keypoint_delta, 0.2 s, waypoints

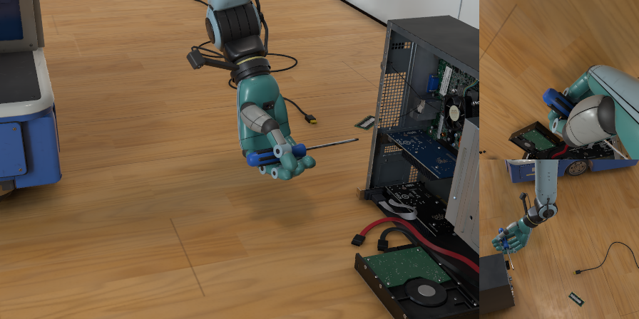R 87 482 884, 50 15 -85, -9 99 13, 0, tips 19 55 146, 26 65 149, 5 59 148, -15 56 144, -33 74 130. Camera 573, 1 47 88, 100 -3 0

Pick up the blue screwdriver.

R498498501499504499499504500t500507498i499491497m500499499r500500500l501499500
